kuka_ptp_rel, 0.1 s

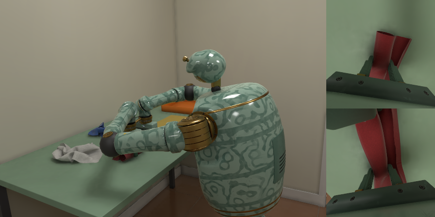R joints 108 23 -96 94 125 -104 14, 530 -76 14, 0 -2 -100, 100 0 0, 40. L joints 91 18 -74 91 124 -128 26, 532 56 14, -1 1 -100, 100 0 -1, 41. Torso joints 204. Base. Camera -292 1060 548, 52 -82 -24, -85 -52 -5

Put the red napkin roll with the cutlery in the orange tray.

R: PTP_REL {A1 -0.04, A2 -0.03, A3 0.00, A4 -0.09, A5 -0.02, A6 0.00, A7 -0.06}
L: PTP_REL {A1 -0.17, A2 0.07, A3 0.14, A4 0.22, A5 -0.32, A6 0.16, A7 -0.04}
L: GRIP(40.1)
